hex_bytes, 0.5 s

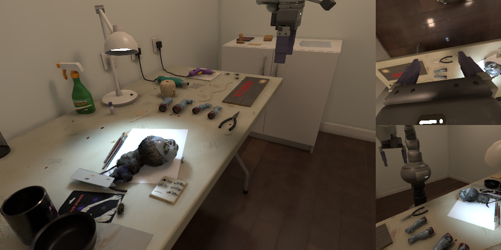R 274 174 682, 0 100 0, -52 0 -85, 94. Camera 1178, -3 51 86, 100 6 0

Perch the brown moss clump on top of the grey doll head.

75B9778487FF8018E8000
